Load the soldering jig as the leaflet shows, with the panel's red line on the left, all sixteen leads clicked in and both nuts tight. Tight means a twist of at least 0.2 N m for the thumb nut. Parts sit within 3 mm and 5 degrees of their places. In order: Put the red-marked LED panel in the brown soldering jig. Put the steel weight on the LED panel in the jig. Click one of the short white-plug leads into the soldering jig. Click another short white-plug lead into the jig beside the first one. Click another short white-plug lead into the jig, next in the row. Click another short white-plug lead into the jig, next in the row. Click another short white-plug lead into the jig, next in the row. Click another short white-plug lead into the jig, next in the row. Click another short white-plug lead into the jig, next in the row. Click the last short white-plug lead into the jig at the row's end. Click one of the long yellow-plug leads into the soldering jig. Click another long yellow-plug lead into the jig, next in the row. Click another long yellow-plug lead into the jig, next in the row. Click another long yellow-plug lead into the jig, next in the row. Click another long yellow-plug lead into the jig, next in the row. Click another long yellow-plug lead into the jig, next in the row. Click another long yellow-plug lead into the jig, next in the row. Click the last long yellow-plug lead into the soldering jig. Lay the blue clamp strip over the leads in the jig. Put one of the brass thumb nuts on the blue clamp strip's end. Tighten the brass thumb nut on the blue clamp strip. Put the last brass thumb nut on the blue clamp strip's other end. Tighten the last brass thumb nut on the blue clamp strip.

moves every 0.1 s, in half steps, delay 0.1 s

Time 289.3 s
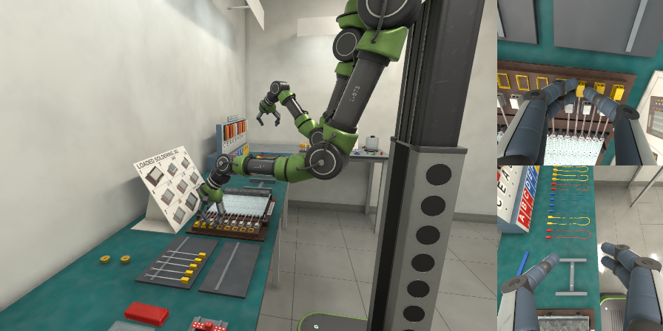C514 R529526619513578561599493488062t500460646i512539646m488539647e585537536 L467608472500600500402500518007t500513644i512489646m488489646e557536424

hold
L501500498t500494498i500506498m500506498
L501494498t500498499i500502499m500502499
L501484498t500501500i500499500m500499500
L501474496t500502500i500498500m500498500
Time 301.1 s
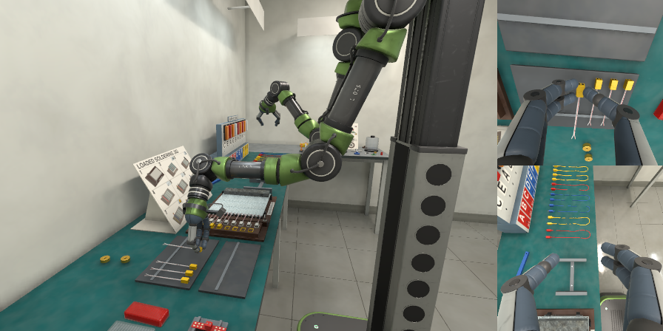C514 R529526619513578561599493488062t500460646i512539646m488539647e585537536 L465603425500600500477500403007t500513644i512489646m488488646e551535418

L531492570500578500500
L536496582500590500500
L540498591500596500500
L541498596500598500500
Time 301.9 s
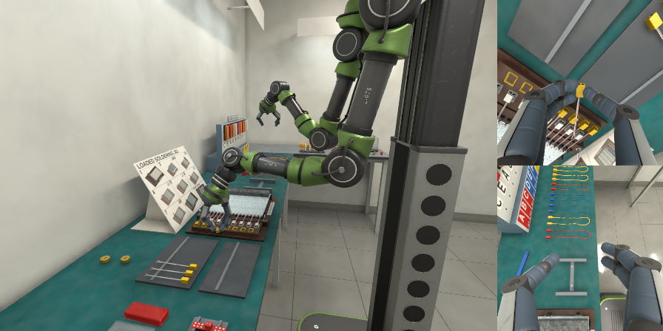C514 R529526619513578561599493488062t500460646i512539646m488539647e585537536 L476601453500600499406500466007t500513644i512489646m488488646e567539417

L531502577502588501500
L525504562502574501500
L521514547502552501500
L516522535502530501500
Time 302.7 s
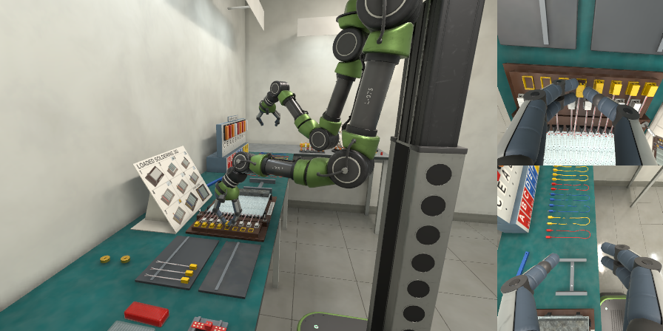C514 R529526619513578561599493488062t500460646i512539646m488539647e585537536 L482605469500600500403500523007t500513644i512489646m488488646e570540417

hold
L501502498502492501500
L498504499502488501500
L498508499500488500500
L500508500
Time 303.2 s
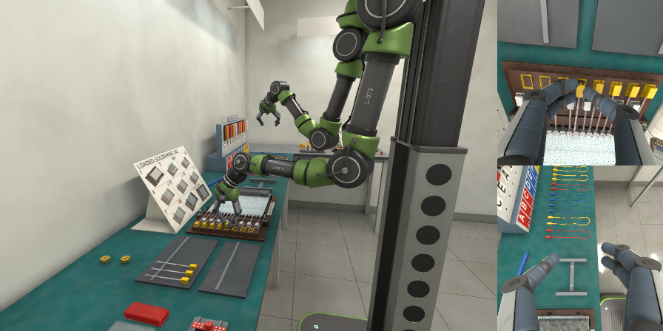C514 R529526619513578561599493488062t500460646i512539646m488539647e585537536 L482605469500600501402499519007t500513644i512489646m488488646e570540417

L501510498
L501510498
L501512498
L502512499
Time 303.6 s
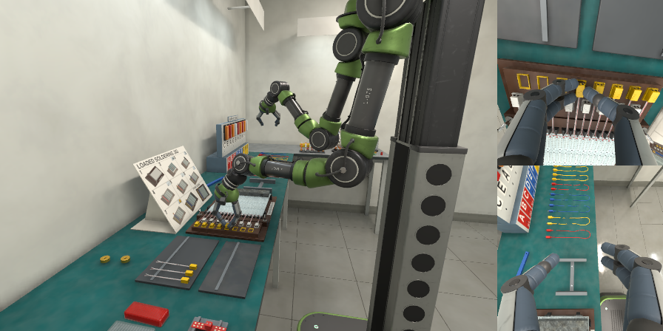C514 R529526619513578561599493488062t500460646i512539646m488539647e585537536 L482607469500600500401500517007t500513644i512489646m488488646e570539417

L502510499
hold
hold
hold
L502498499t500496499i500504499m500503499
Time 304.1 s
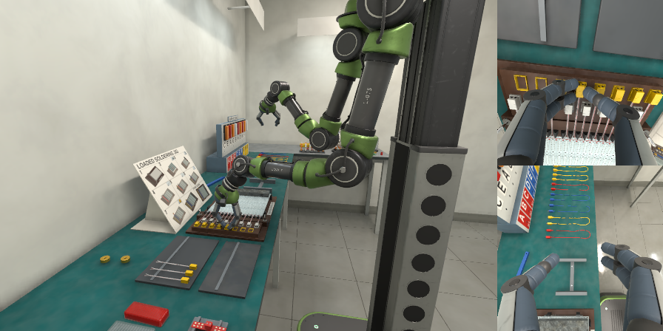C514 R529526619513578561599493488062t500460646i512539646m488539647e585537536 L482608469500600500401500517007t500513644i512489646m488488645e569539418

L502494499t500499500i500500501m500500501
L502484499t500501500i500498500m500499500
L501476496500498500500t500501500m500499500
L496466484500492500500
L492466469500482500500t500501500i500498500m500499500
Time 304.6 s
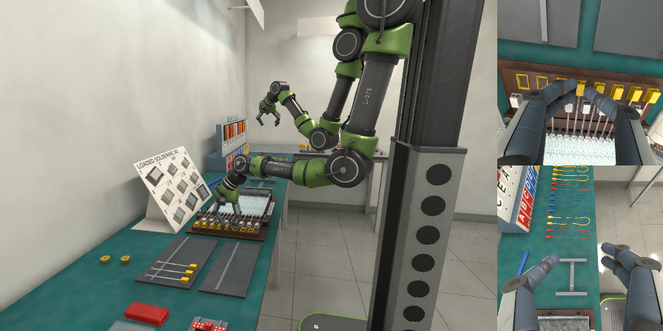C514 R529526619513578561599493488062t500460646i512539646m488539647e585537536 L482606469500600500401500517010t500514644i512487646m488487646e570539417

L485474448500462500500t500502500i500497500m500498500
L479484432500442500500t500502501
L472492412500422500500t500502501m500498501
L465496398500412500500i500499501
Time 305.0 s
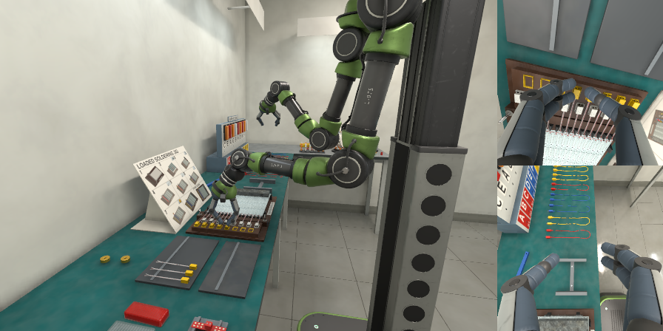C514 R529526619513578561599493488062t500460646i512539646m488539647e585537536 L479602463500600500400500500013t500516645i512485646m488485646e570540416

L461498388500404500500
L460500384500402500500
L460498384498402499500
L461498382498402499500
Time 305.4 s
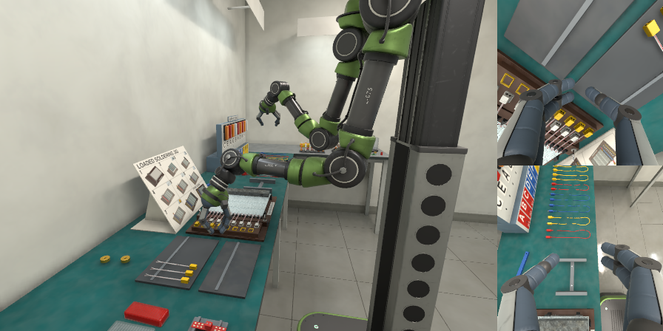C514 R529526619513578561599493488062t500460646i512539646m488539647e585537536 L473602446500600501413501450016t500517645i512484647m488484647e566539417

L460498384498404499500
L463500389498406499500
L469504407498414499500
L476510425498426499500
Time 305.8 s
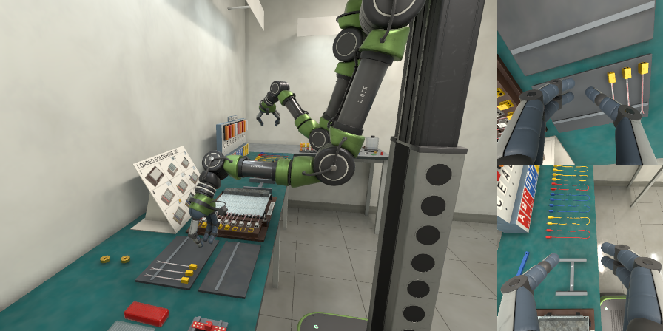C514 R529526619513578561599493488062t500460646i512539646m488539647e585537536 L467602427500600501452501413016t500517645i512484647m488484647e558537417

L483522446498450499500
L489532462
L494528478
hold
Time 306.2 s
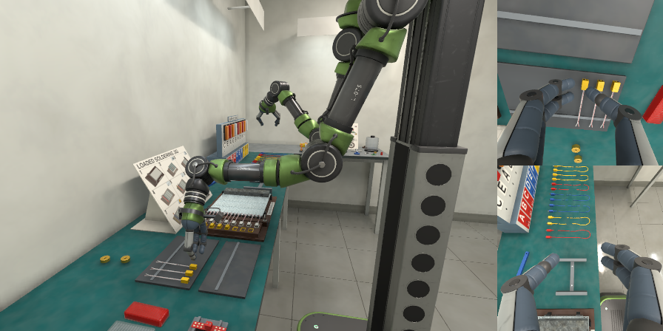C514 R529526619513578561599493488062t500460646i512539646m488539647e585537536 L463605417500600501483501401016t500517645i512484647m488484647e550535416

hold
L502500499
hold
hold
L498510499500502500500
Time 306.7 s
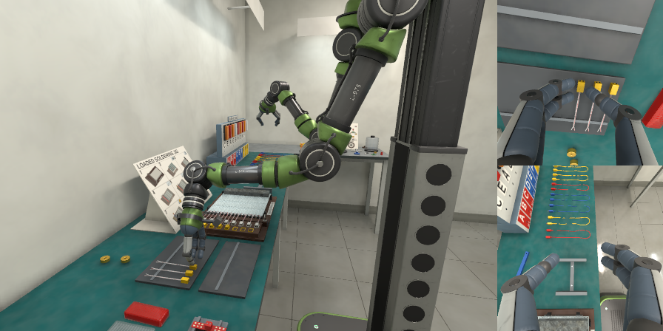C514 R529526619513578561599493488062t500460646i512539646m488539647e585537535 L463607416500600500484500401016t500517645i512484647m488484647e549535416

L496522501500506500500
L496526501
L498524501
L499516502
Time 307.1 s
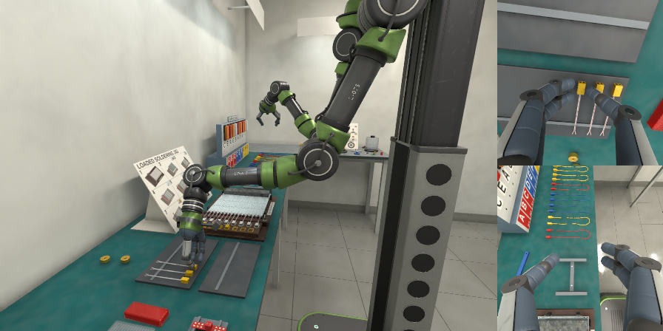C514 R529526619513578561599493488062t500460646i512539646m488539647e585537536 L462610416500600500481500402016t500517645i512484647m488484647e548534416

L501510502t500496500i500505500m500505500
L501504498t500495500i500506500
L502502492t500495500i500506500m500506500
L500500492t500498499i500503499m500502499
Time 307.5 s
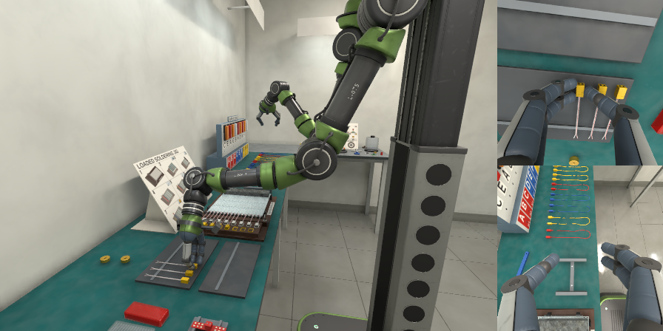C514 R529526619513578561599493488062t500460646i512539646m488539647e585537536 L462612416500600500481500402009t500514646i512487647m488487647e547534417

L502498494t500494497i500505497m500505497
L501488496t500490495i500508496m500508496
L501474498
L502458499t500490496i500508497
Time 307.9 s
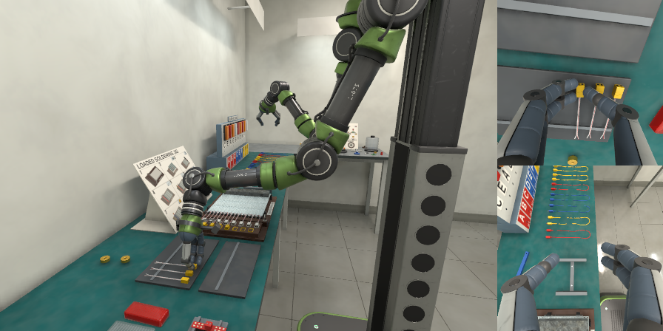C514 R529526619513578561599493488062t500460646i512539646m488539647e585537536 L462611415500600500481500402007t500513645i512488646m488488646e547534416

L504450501
L510450511500508500500
L516458527500518500500
L527472546500538500500
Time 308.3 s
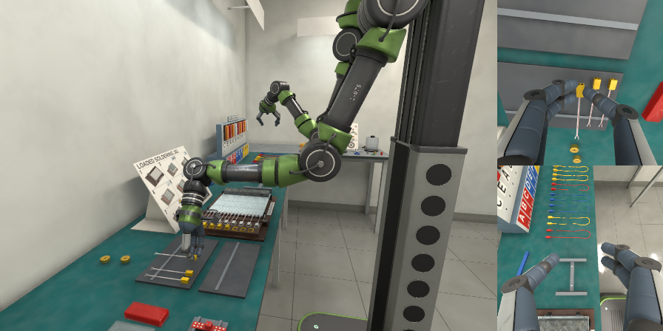C514 R529526619513578561599493488062t500460646i512539646m488539647e585537536 L462604416500600500479500402007t500512645i512488646m488488646e549535416

L535484563500560500500
L547494581500578500500
L554496595500590500500
L559498605502596501500
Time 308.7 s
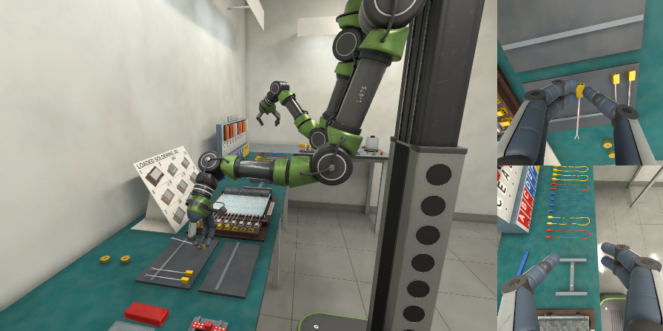C514 R529526619513578561599493487062t500460646i512539646m488539647e585537536 L468601427500600500449500414007t500512645i512488646m488488646e558537416

L561498607502598501500
L560500609502598501500
L558498609502598501500
L559500607502596501500
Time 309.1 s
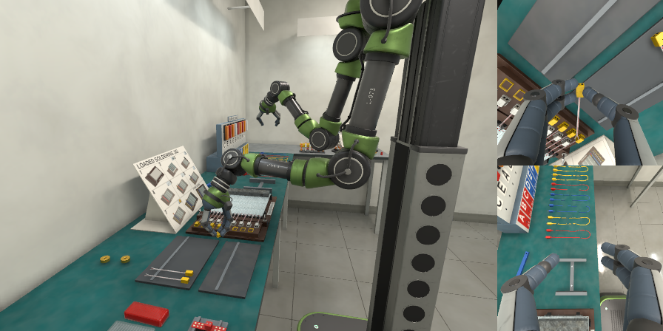C514 R529526619513578561599493487062t500460646i512539646m488539647e585537536 L477601445500600499411500454007t500512645i512488646m488488646e569540415

L558500602502594501500
L551502588502586501500
L539504572502576501500
L529514553502552501500
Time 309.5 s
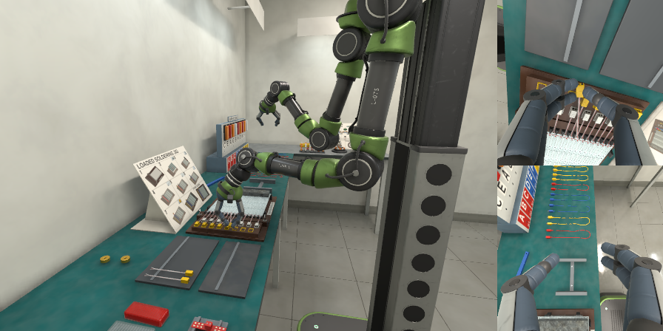C514 R529526619513578561599493488062t500460646i512539646m488539647e585537536 L486601461500600499400500504007t500512645i512488646m488488646e575540413

L521522539502532501500
L515520523
hold
hold
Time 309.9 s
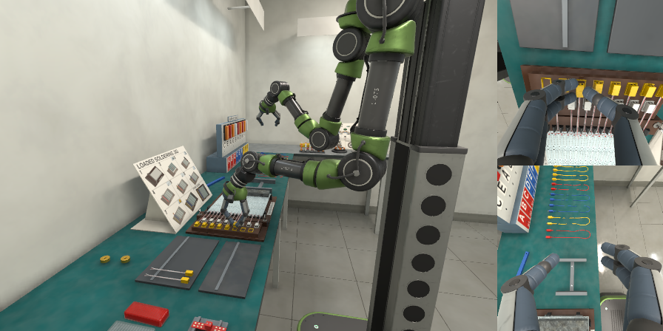C514 R529526619513578561599493488062t500460646i512539646m488539647e585537536 L489604467500600499403500523007t500512645i512488646m488488646e576540413

L502500499502500499500
hold
hold
hold
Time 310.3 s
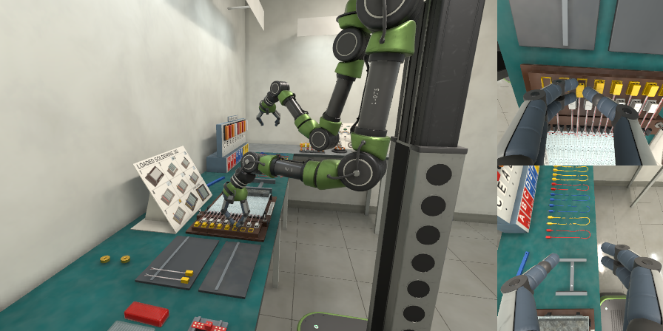C514 R529526619513578561599493488062t500460646i512539646m488539647e585537536 L490605468500600500403500523007t500512645i512488646m488488646e576540413

L498502499
L496506501
L496508501
L498508499
L501508498
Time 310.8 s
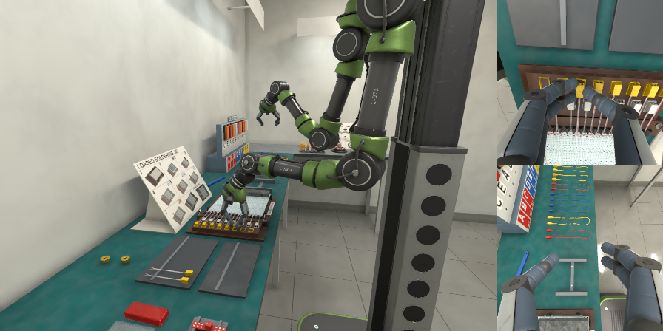C514 R529526619513578561599493488062t500460646i512539646m488539647e585537536 L489605468500600500403500523007t500512645i512488646m488488646e576540413

L502510499
L502512499
L502514499
hold
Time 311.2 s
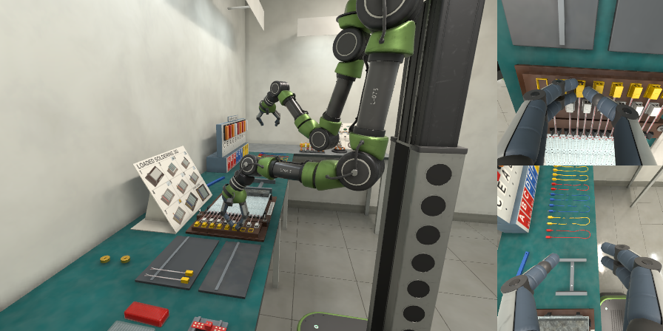C514 R529526619513578561599493488062t500460646i512539646m488539647e585537536 L489607468500600500403500523007t500512645i512488646m488488646e575540413

hold
hold
hold
L501500498t500495499i500504499m500504499
L501496498t500501500i500501500m500501500
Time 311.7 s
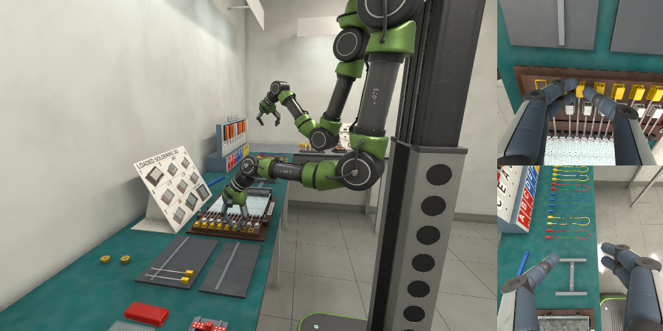C514 R529526619513578561599493488062t500460646i512539646m488539647e585537536 L489608468500600500403500523007t500512645i512488646m488488646e575540414

L501486498t500502500i500499500m500499500
L501476498500498500500t500503500i500498500m500497500
L495466486499492502500
L490466468500482500500t500501500i500498500
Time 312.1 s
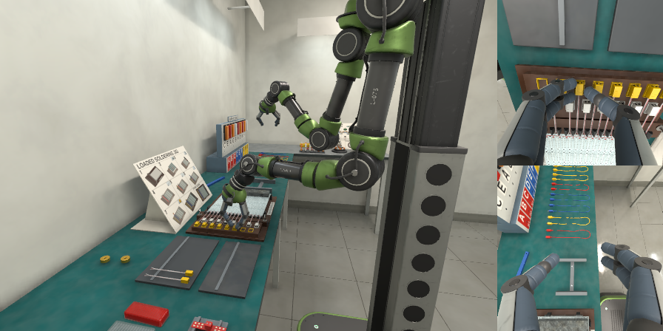C514 R529526619513578561599493488062t500460646i512539646m488539647e585537536 L489606468500600500403500523011t500515645i512486647m488486646e576540413

L477474444500460500500t500501500
L467484423500438500500m500499500
L456492401500418500500t500501500i500499500
L448496385500408500500
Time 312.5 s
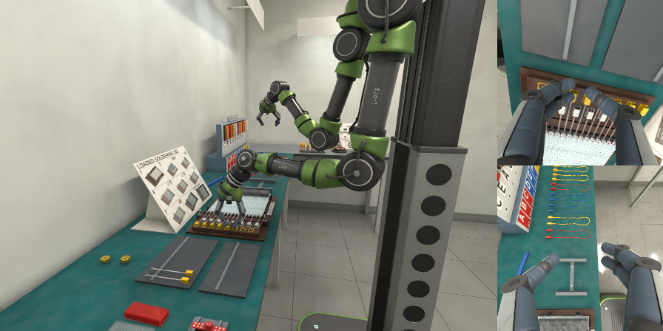C514 R529526619513578561599493488062t500460646i512539646m488539647e585537536 L485602459500600501400500499014t500516645i512485647m488485647e576540413

L444498376498402499500
L443498371498400499500
L443498371498398501500
L443498371498398501500
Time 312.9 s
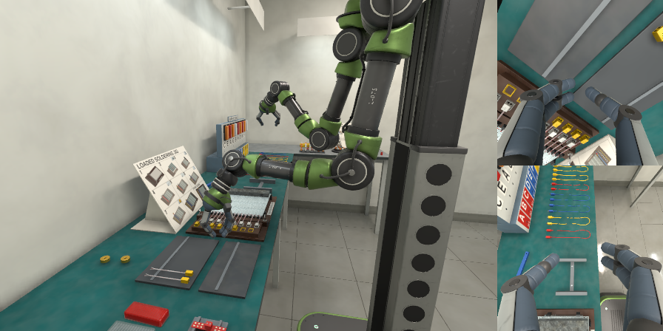C514 R529526619513578561599493488062t500460646i512539646m488539647e585537536 L476602440501600501415501448015t500516645i512484647m488484647e571540414

L443498371498400501500
L444500376498402499500
L452504392498410499500
L463510414498422499500
